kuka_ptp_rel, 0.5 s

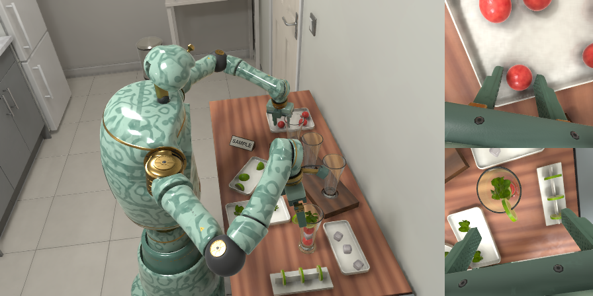R joints 91 67 -61 121 137 -130 -81, 441 -316 238, 18 1 -98, 0 -100 -1, 110. L joints 93 54 -101 91 102 -90 -53, 540 363 29, 9 15 -98, 86 -50 0, 43. Torso joints 286. Base. Camera 228 -1043 1083, 2 77 -64, 99 -9 -8

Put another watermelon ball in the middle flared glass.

L: PTP_REL {A1 -0.25, A2 0.02, A3 -0.02, A4 -0.24, A5 -0.19, A6 0.30, A7 -0.24}
L: GRIP(31.0)
